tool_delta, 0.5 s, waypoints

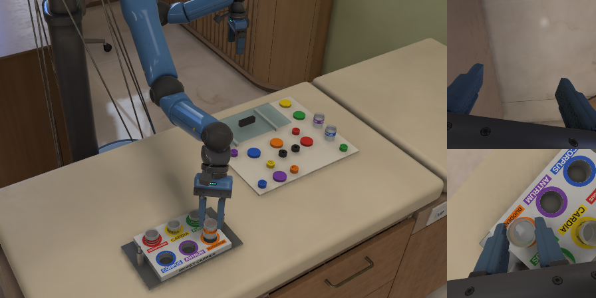R 7 1061 995, -5 87 -50, -100 0 9, 35. L 91 1109 2012, 0 100 0, -30 0 95, 94. Base. Camera 1925, 2 63 77, 100 -4 0

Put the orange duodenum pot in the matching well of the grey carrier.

R485500523501500500498 L501500500 B500500500
